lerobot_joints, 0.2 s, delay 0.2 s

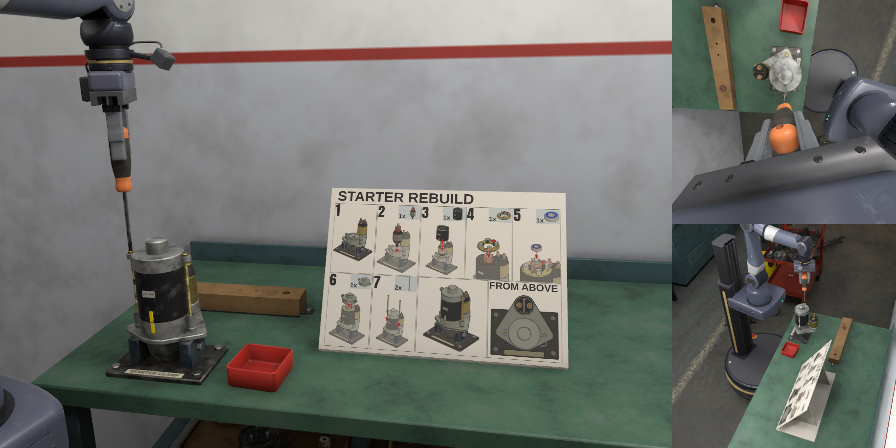R joints 2 5 86 0 89 -124, 400 -8 368, 0 0 -100, -85 -53 0, 31. Torso joints 509. Camera -300 -674 495, 88 38 -27, 39 -92 -2
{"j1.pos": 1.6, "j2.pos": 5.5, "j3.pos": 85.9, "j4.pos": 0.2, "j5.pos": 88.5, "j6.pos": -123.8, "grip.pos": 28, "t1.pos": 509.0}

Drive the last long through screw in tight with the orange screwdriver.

{"j1.pos": 1.9, "j2.pos": 5.1, "j3.pos": 86.9, "j4.pos": 0.5, "j5.pos": 87.7, "j6.pos": -68.4, "grip.pos": 21, "t1.pos": 508.6}
